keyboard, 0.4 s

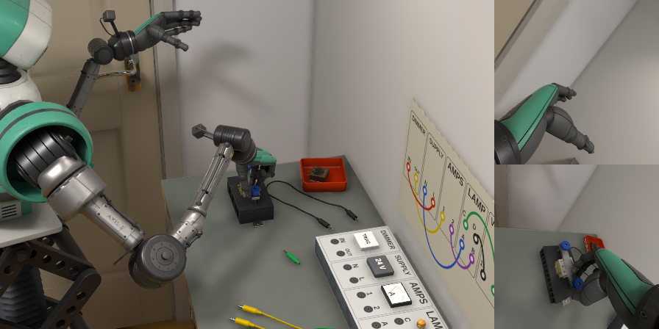R 7 1157 1575, -1 100 -1, 53 2 85, 28, tips 7 24 124, 23 67 125, 6 67 125, -10 40 66, -22 39 59. L -141 880 1838, 98 8 -20, -21 27 -94, 96, tips 15 12 123, 21 -106 124, 4 -106 125, -13 -107 122, -28 -104 102. Camera 1242, 0 57 82, 100 0 0

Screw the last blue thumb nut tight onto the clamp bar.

R> d14 s9 x3 thumb -2 -1 0 L> a2 w2
